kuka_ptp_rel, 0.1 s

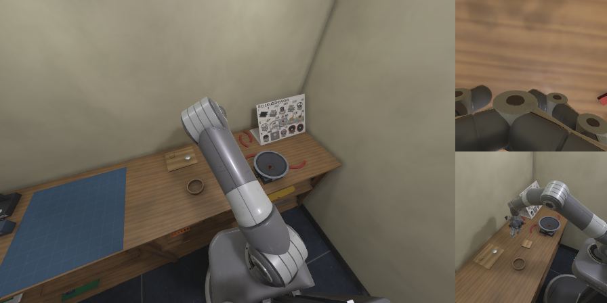R joints -28 50 -33 88 16 60 47, 671 58 110, 0 -1 -100, 19 -98 1, 37, tips 0 -57 172, 30 -49 56, 0 4 173, -30 -50 53. Torso joints 818. Base. Camera 16 141 864, 64 -13 -75, -20 -98 0

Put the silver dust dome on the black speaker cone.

PTP_REL {A1 -1.05, A2 1.76, A3 0.20, A4 -3.16, A5 -0.61, A6 1.66, A7 1.85}
